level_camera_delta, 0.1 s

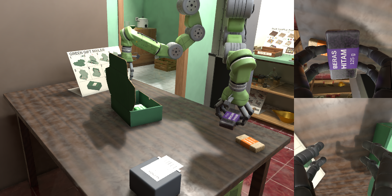R -130 404 1456, -8 100 -4, 47 0 -88, 76, tips 18 -46 146, 18 46 147, -18 46 147, -18 -46 146. L 345 414 882, 7 96 25, -76 -11 64, 51, tips 18 33 141, 18 -34 134, -18 -32 131, -18 35 134. Base. Camera 544, 1 35 94, 100 -2 0

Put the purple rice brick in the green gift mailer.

R500500500500500500501t500500500i500501500m500501500r500500500 L437499519501535505485t500480493i500525491m500524492r500471487 B500500500
